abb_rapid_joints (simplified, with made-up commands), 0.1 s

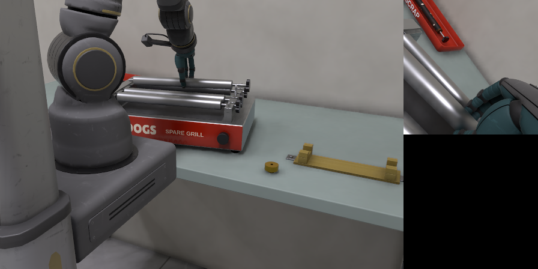R joints 35 13 39 126 -13 5 1, 491 48 133, 5 0 -100, 98 21 5, 19, tips 13 24 104, 17 54 105, 4 55 105. Torso joints 542. Base. Camera -448 -441 398, 84 39 -36, 43 -90 1
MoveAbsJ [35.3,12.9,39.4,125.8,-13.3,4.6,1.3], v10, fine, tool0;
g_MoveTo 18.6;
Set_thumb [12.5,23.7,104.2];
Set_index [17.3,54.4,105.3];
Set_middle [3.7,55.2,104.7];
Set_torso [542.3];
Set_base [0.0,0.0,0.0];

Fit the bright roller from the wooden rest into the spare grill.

MoveAbsJ [34.9,14.1,38.7,126.1,-13.7,3.6,1.4], v50, fine, tool0;
g_MoveTo 3.7;
Set_thumb [14.5,43.8,97.2];
Set_index [17.4,39.5,100.3];
Set_middle [4.2,48.2,102.6];
